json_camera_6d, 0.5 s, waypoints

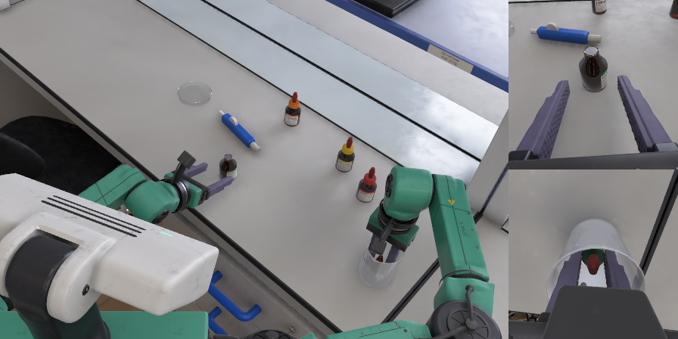R 245 187 1089, -5 68 73, 78 49 -40, 25. L -86 11 1208, 47 -24 85, 84 43 -34, 56. Camera 949, 5 -68 -73
{"right": {"position": [0.245, 0.187, 1.089], "rotation": [0.625, -0.546, 0.558, 0.779, 0.486, -0.397], "gripper": 0.025}, "left": {"position": [-0.086, 0.011, 1.208], "rotation": [0.287, -0.868, -0.405, 0.836, 0.433, -0.337], "gripper": 0.056}}

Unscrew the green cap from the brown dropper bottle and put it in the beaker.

{"right": {"position": [0.244, 0.199, 1.104], "rotation": [0.620, -0.551, 0.559, 0.783, 0.484, -0.391], "gripper": 0.000}, "left": {"position": [-0.111, 0.014, 1.151], "rotation": [0.288, -0.869, -0.401, 0.834, 0.434, -0.341], "gripper": 0.056}}
